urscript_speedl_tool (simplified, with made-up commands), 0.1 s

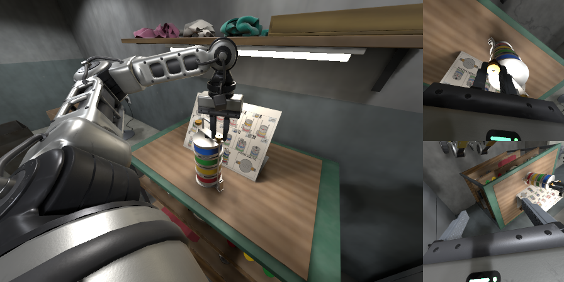R 309 84 -163, -26 85 46, -66 -50 55, 110. L 24 233 358, 0 100 0, -95 0 31, 24. Base. Head 49 35. Camera 1352, 0 58 81, 100 0 0

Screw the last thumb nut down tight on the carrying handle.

right: speedl(in_tool([0.000, 0.000, 0.000, 0.00, 0.00, 0.00]), a=5)
right: rq_move(0)
left: speedl(in_tool([0.000, 0.000, 0.000, 0.00, 0.00, -0.13]), a=5)
left: rq_move(176)
set_base([0.000, 0.000, 0.00])
set_head([0.00, 0.00])
